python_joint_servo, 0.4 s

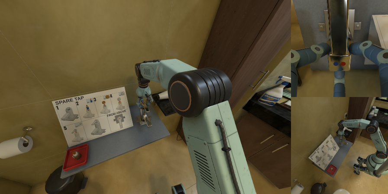R joints -7 25 74 -1 71 -57, 545 64 171, 0 0 -100, 43 90 0, 32, tips 0 -25 146, 22 12 146, -20 12 146. Torso joints 171. Camera 62 187 632, 75 -21 -63, -27 -96 0
arm.servo_j([-0.118, 0.428, 1.286, -0.023, 1.239, -0.998])
arm.gripper.move(0.032)
arm.move_thumb(0.000, -0.025, 0.146)
arm.move_index(0.022, 0.012, 0.146)
arm.move_middle(-0.020, 0.012, 0.146)
torso.move(0.171)

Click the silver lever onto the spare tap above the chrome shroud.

arm.servo_j([-0.118, 0.435, 1.303, -0.023, 1.215, -0.998])
arm.gripper.move(0.016)
arm.move_thumb(0.001, 0.004, 0.130)
arm.move_index(-0.012, -0.010, 0.121)
arm.move_middle(0.012, -0.008, 0.123)
